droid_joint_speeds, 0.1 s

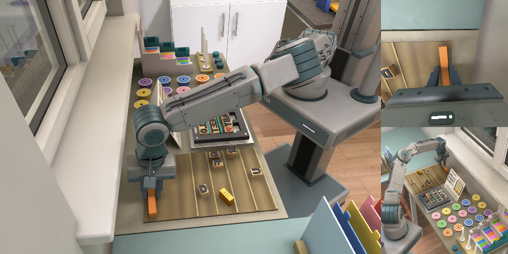R joints -34 69 -58 59 54 70 98, 741 106 28, 9 -4 -100, 92 -38 10, 25. Torso joints 454. Base. Camera 883 545 633, -39 -65 -65, -85 53 -2

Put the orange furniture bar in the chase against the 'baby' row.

[-0.01, -0.01, 0.00, 0.02, 0.00, -0.01, 0.00, 0.77, 0.000, 0.000, 0.000, 0.00]
